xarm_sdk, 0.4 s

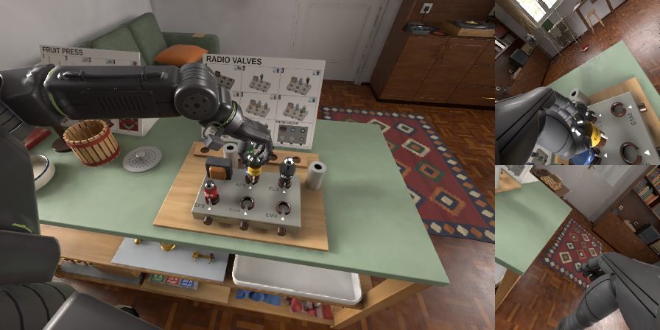R 347 -449 185, 0 0 -100, 100 0 0, 81, tips 13 -10 103, 18 89 104, 3 90 105, -11 90 102, -24 88 86. L 456 121 195, 1 0 -100, -58 82 -1, 22, tips 12 -22 104, 17 -58 105, 2 -57 106, -10 -51 102, -23 -53 92. Base. Head 19 46. Camera 128 26 537, 66 23 -72, 32 -95 0
right.set_servo_cartesian([347.0, -448.9, 184.5, -179.9, -0.1, 90.0])
right.set_gripper_position(850)
right.move_thumb(12.5, -10.3, 103.3)
right.move_index(17.8, 89.0, 104.3)
right.move_middle(3.3, 89.6, 105.3)
right.move_ring(-10.6, 89.9, 102.2)
right.move_little(-23.7, 87.8, 85.8)
left.set_servo_cartesian([456.4, 121.2, 194.7, -179.4, 0.5, -144.6])
left.set_gripper_position(235)
left.move_thumb(12.4, -22.4, 104.1)
left.move_index(17.0, -57.7, 105.5)
left.move_middle(2.4, -56.9, 105.8)
left.move_ring(-10.4, -51.3, 102.2)
left.move_little(-23.3, -52.9, 91.5)
base.move(0.0, 0.0, 0.0)
head.move(19.0, 46.0)

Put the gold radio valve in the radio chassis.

right.set_servo_cartesian([347.4, -449.1, 184.3, -179.9, 0.0, 90.0])
left.set_servo_cartesian([430.5, 131.4, 148.2, -180.0, -0.1, -144.8])
left.set_gripper_position(78)
left.move_thumb(13.4, -44.4, 96.1)
left.move_index(16.8, -43.5, 101.0)
left.move_middle(3.3, -48.0, 102.3)
left.move_ring(-10.4, -51.8, 102.2)
left.move_little(-23.3, -53.4, 91.6)
